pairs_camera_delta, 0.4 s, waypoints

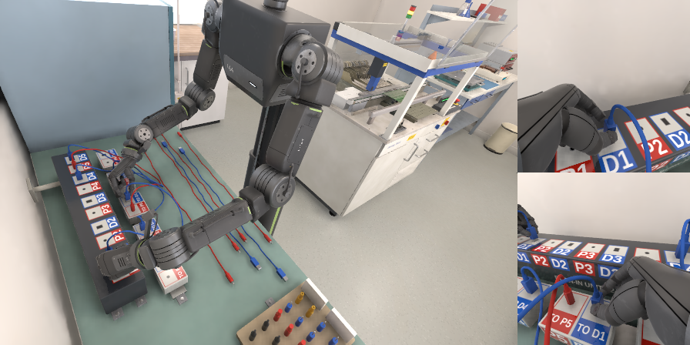R -420 68 863, 28 96 9, -77 28 -57, 2, tips 13 30 104, 14 51 105, 5 38 53, -9 36 47, -19 35 43. L -360 196 659, -54 12 83, 78 -30 55, 2, tips 14 -29 104, 13 -51 105, 6 -38 53, -8 -36 47, -18 -35 43. Base. Camera 743, 18 -75 -64

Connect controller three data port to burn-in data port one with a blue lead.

R: position x=-1 y=+6 z=+4 rotation rx=+0.1 ry=-0.1 rz=+0.0 grip=-2 thumb thumb_x=+1 thumb_y=+24 thumb_z=-10 index index_x=+3 index_y=-23 index_z=-11 ring ring_x=+0 ring_y=+0 ring_z=+0 little little_x=+0 little_y=+0 little_z=+0 | L: position x=-1 y=+5 z=+5 rotation rx=+0.1 ry=+0.3 rz=-0.3 grip=-2 thumb thumb_x=+1 thumb_y=-23 thumb_z=-10 index index_x=+4 index_y=+23 index_z=-10 middle middle_x=+0 middle_y=+0 middle_z=+0 ring ring_x=+0 ring_y=+0 ring_z=+0 little little_x=+0 little_y=+0 little_z=+0 | base forward=+0 left=+0 turn_left=+0.0
